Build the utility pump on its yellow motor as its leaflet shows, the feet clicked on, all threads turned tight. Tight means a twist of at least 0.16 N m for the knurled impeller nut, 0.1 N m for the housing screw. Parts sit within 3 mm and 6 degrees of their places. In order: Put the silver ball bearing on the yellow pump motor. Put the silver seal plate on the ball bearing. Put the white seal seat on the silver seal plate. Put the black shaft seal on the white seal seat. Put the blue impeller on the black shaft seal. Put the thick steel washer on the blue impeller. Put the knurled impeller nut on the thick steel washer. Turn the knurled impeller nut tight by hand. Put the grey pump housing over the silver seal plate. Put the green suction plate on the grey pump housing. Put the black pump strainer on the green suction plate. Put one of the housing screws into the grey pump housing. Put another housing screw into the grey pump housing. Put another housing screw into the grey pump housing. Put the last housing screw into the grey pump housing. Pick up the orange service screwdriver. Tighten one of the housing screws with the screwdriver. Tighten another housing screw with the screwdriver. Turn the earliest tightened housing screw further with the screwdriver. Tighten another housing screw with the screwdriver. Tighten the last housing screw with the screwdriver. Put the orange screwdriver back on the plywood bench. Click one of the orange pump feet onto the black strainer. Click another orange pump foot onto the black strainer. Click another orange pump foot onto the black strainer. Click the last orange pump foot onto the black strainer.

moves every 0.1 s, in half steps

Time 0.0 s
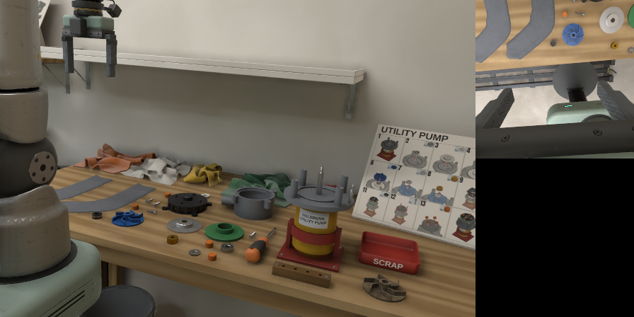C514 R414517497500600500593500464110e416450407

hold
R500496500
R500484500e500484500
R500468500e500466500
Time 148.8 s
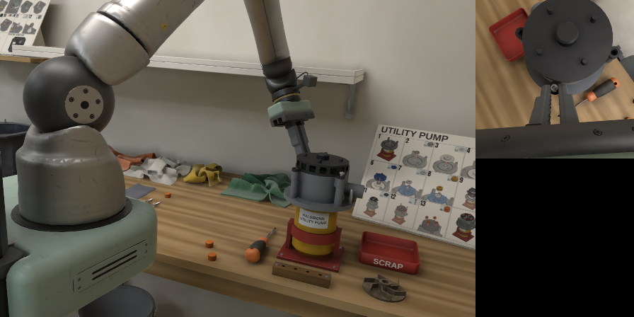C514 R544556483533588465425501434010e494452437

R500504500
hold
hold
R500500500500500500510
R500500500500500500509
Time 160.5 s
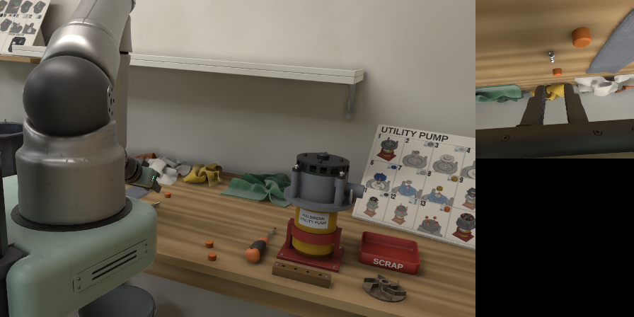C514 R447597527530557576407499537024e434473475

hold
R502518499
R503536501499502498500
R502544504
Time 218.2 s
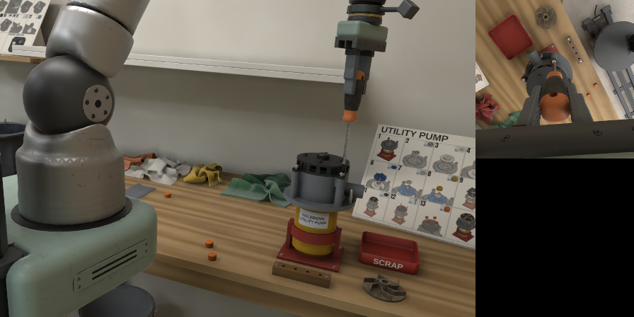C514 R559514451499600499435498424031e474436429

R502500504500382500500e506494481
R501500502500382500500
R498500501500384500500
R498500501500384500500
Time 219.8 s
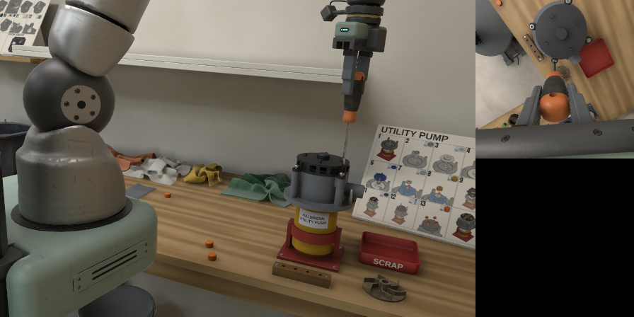C514 R559515452500600501575500566031e480433414

hold
R499508498501500497500
R499514498501504497500
R499510498502526499500
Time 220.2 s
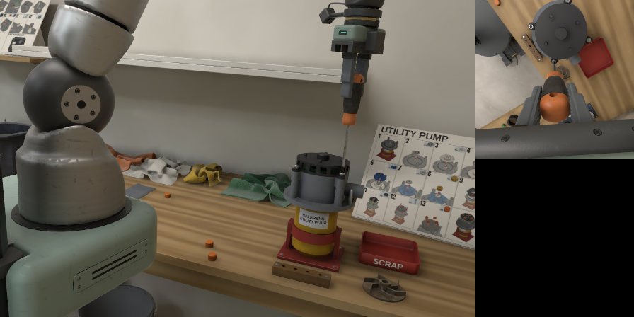C514 R558516452501600501576498565031e479433414

R503506501500554500500e495502516
R503504501500586500500
R503504501500608500500
R504504500500616500500
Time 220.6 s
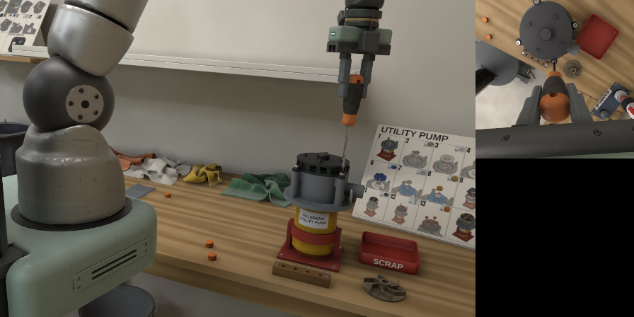C514 R559516452501600501597499523031e478433417

R504504500500618500500
R503504501499620498500
R502504499499620498500
R504504498499620498500
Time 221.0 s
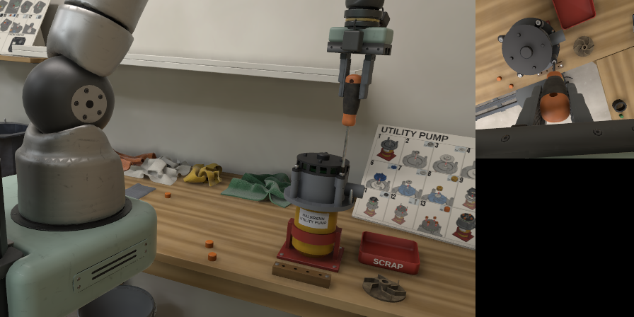C514 R559516451501600500579499439031e477434421

R504504498500620500500
R504504498499620498500
R502504499499618498500e490510530
R501504497499618498500
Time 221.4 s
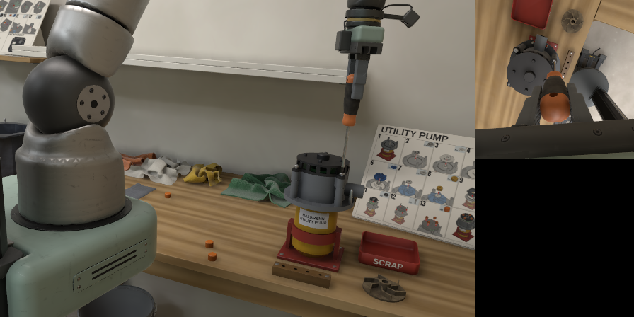C514 R559516451500600500491500400031e475435426

R501504497499620498500
R501506497499620498500
R501506497499620498500
R501506497499620498500
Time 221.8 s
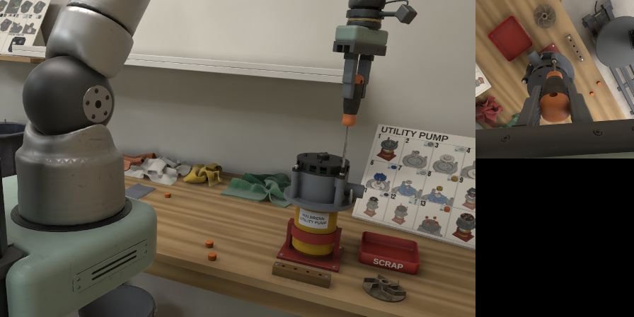C514 R559517451499600500416499445031e474437431

R499506498497618499500
R500506500497620499500e487516540
R500506500497620499500
R498506501497618499500
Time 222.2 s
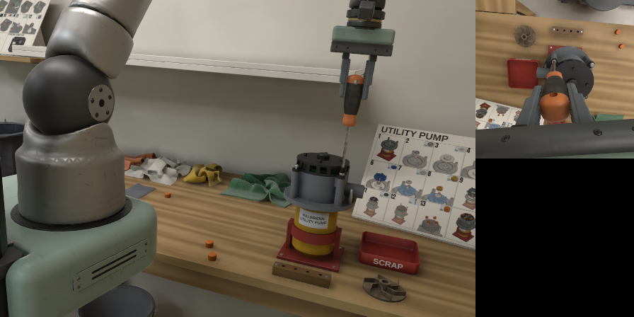C514 R559517451499600501405498531031e472440439

R497504499499610498500
R499494498499570498500
R502486499497518499500
R502486499497456499500
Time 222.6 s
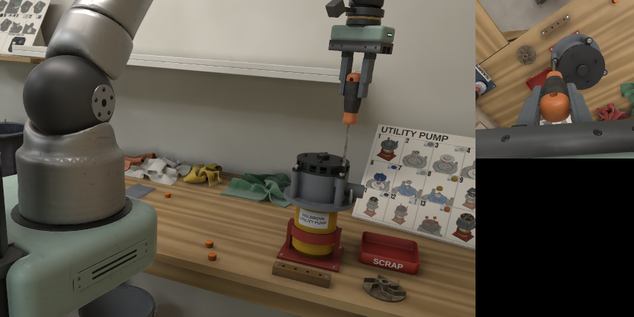C514 R559515450499600500432499573031e470442442

R500494500500406500500
R502498499500386500500e509484469
R502500499500384500500
R503500501500384500500
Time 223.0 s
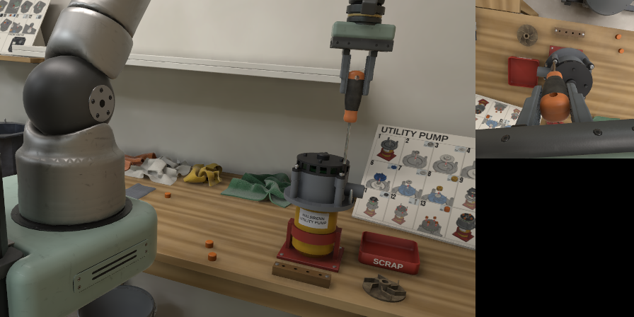C514 R559515450500600500401500514031e472439436

R502500499500382500500
R503500501500382500500
R501500502500382500500
R501500502500382500500
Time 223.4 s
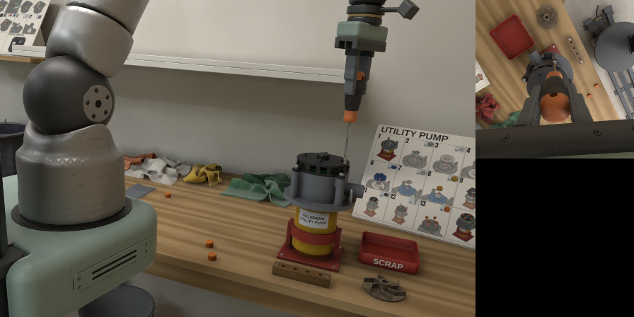C514 R559515451500600499435500424031e474436429

R501500502500384500500
R501500502500384500500
R501500502499382498500
R498500501499382498500
